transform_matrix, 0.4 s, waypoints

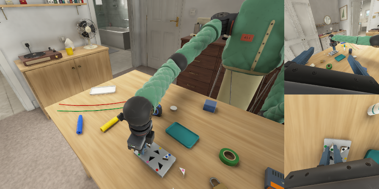R 1063 -168 30, -9 -3 -100, -95 -29 9, 13. L 639 202 318, 76 -65 -7, -62 -69 -37, 110. Camera 1304 54 498, -63 -55 -55, -65 76 -3
right matrix: 0.293 -0.952 -0.087 1.063 -0.956 -0.292 -0.033 -0.168 0.006 0.092 -0.996 0.030; gripper: 0.013
left matrix: -0.189 -0.621 0.761 0.639 -0.327 -0.691 -0.645 0.202 0.926 -0.371 -0.072 0.318; gripper: 0.110

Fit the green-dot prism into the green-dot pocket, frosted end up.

right matrix: 0.291 -0.957 -0.003 1.061 -0.957 -0.291 -0.001 -0.169 0.000 0.003 -1.000 0.026; gripper: 0.000
left matrix: -0.189 -0.620 0.761 0.639 -0.328 -0.691 -0.644 0.201 0.926 -0.371 -0.073 0.318
